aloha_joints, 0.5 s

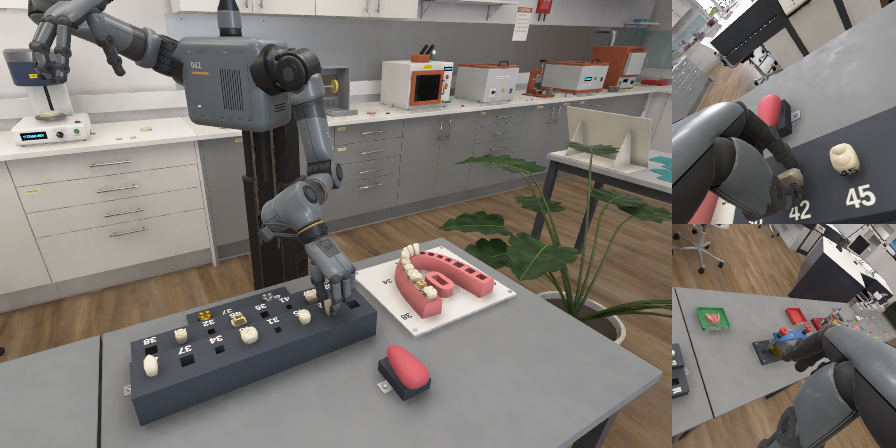R joints 106 40 -63 85 -105 94 -114, 535 67 513, 0 0 -100, 100 0 0, 96, tips 17 -13 122, 29 106 123, 6 107 125, -18 107 121. L joints -8 13 9 103 -22 -78 64, 443 500 78, 4 7 -100, -34 -94 -8, 5, tips 17 -30 124, 25 -60 125, 6 -44 75, -13 -40 66. Torso joints 803. Base. Camera 1012 770 571, -82 -37 -44, -42 91 1
[-0.134, 0.235, 0.151, 1.806, -0.382, -1.359, 1.120, 0.06, 0.017, -0.030, 0.124, 0.025, -0.060, 0.125, 0.006, -0.044, 0.075, -0.013, -0.040, 0.066, 1.854, 0.702, -1.099, 1.478, -1.824, 1.637, -1.996, 1.00, 0.017, -0.013, 0.122, 0.029, 0.106, 0.123, 0.006, 0.107, 0.125, -0.018, 0.107, 0.121, 0.803, 0.000, 0.000, 0.000]

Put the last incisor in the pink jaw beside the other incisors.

[-0.127, 0.238, 0.159, 1.840, -0.374, -1.395, 1.098, 0.00, 0.018, -0.043, 0.120, 0.024, -0.050, 0.122, 0.006, -0.044, 0.070, -0.013, -0.040, 0.063, 1.854, 0.702, -1.099, 1.478, -1.824, 1.637, -1.996, 1.00, 0.017, -0.013, 0.122, 0.029, 0.106, 0.124, 0.006, 0.107, 0.125, -0.018, 0.107, 0.121, 0.803, 0.000, 0.000, 0.000]
